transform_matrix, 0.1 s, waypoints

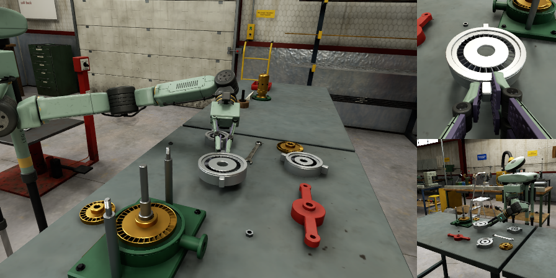R 893 97 62, 18 -81 -56, -98 -21 -1, 12. Base. Camera 1031 -546 359, -25 89 -38, 96 29 4
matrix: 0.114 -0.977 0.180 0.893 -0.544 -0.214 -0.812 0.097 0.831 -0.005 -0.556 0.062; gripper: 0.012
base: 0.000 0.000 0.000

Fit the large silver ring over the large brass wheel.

matrix: 0.117 -0.977 0.178 0.890 -0.544 -0.213 -0.812 0.095 0.831 -0.001 -0.556 0.090; gripper: 0.000
base: 0.000 -0.001 0.000
